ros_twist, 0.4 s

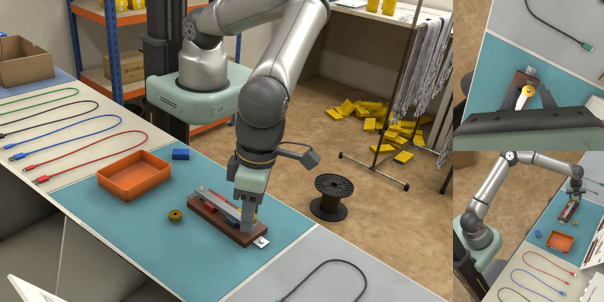R 540 -338 855, 0 0 -100, 52 -86 0, 43. Base. Camera 896 -790 1337, -58 62 -52, 71 71 5

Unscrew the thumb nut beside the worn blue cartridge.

twist: {linear: {x: 0.000, y: 0.000, z: 0.000}, angular: {x: 0.00, y: 0.00, z: 0.00}}
gripper: {position: 0.000}
cmd_vel: {linear: {x: 0.000, y: 0.000}, angular: {z: 0.000}}
